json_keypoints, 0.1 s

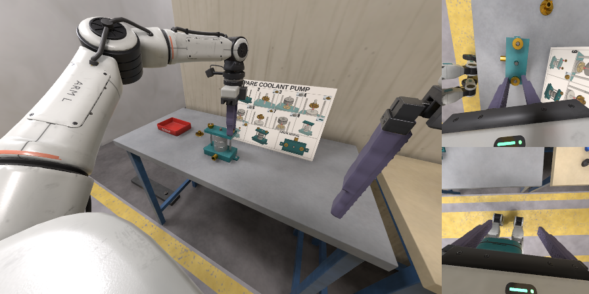R 318 -61 242, 0 0 -100, 0 -100 0, 128. L 559 345 136, 0 0 -100, 93 37 0, 34. Base. Camera 138 56 407, 64 52 -57, 63 -78 0
{"right": {"points": [318.0, -61.0, 362.4, 318.0, 13.1, 242.5, 318.0, -134.9, 242.4]}, "left": {"points": [558.7, 345.1, 256.5, 584.2, 355.5, 136.5, 533.8, 335.1, 136.4]}, "base": [0.0, 0.0, 0.000]}

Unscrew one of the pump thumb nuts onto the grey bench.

{"right": {"points": [318.0, -61.0, 362.4, 318.0, 13.0, 242.4, 318.0, -135.0, 242.3]}, "left": {"points": [558.6, 345.3, 255.4, 586.1, 342.6, 135.5, 532.0, 347.9, 135.3]}}
